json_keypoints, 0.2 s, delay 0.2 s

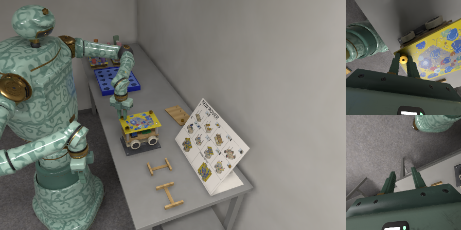R 373 -368 222, 1 0 -100, -26 97 0, 42. L 391 80 174, 0 0 -100, 98 -19 0, 19. Base. Camera 744 -973 1008, -6 80 -59, 99 12 6
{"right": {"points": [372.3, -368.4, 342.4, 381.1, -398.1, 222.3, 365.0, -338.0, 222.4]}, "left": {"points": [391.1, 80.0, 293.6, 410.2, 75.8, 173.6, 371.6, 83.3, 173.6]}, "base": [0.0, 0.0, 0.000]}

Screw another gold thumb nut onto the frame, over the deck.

{"right": {"points": [371.9, -368.5, 342.5, 380.7, -398.1, 222.5, 364.6, -338.1, 222.6]}, "left": {"points": [390.6, 79.4, 294.1, 398.2, 66.3, 174.2, 383.0, 91.5, 174.1]}}
